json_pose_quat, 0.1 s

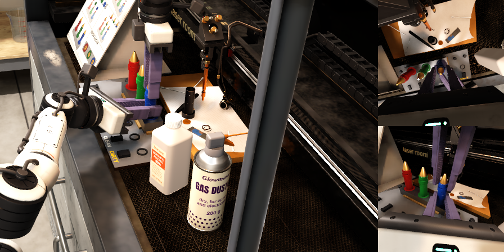R 500 238 57, 66 68 -32, 72 -70 0, 23. L 499 236 109, 0 -1 -100, 29 -96 0, 34. Base. Camera 559 -793 726, 2 82 -57, 100 3 8
{"right": {"position": [0.500, 0.238, 0.057], "rotation": [0.227, -0.749, -0.316, -0.536], "gripper": 0.023}, "left": {"position": [0.499, 0.236, 0.109], "rotation": [0.002, 0.989, 0.148, -0.001], "gripper": 0.034}, "base": [0.000, 0.000, 0.000]}

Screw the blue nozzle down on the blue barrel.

{"right": {"rotation": [0.228, -0.749, -0.316, -0.536], "gripper": 0.010}, "left": {"position": [0.499, 0.236, 0.110], "rotation": [0.002, 0.922, 0.387, 0.000]}}
